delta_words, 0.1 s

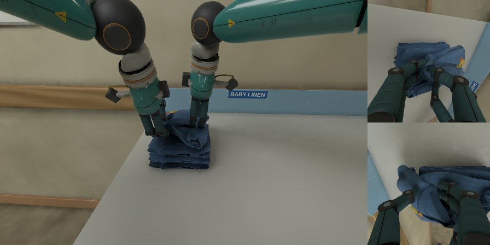R 36 180 440, -6 93 35, -6 35 -94, 35, tips 0 -27 146, 12 26 147, -12 25 147. L -53 178 374, 16 87 46, 6 -48 88, 0, tips 0 5 141, 12 -9 145, -12 -9 145. Base. Head 0 24. Camera 1073, 0 41 91, 100 0 0

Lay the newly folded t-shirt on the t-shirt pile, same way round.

R down 1 open 1t500500500i500500500m500500500 L right 0t500479487i500519490m500519490 B500500500
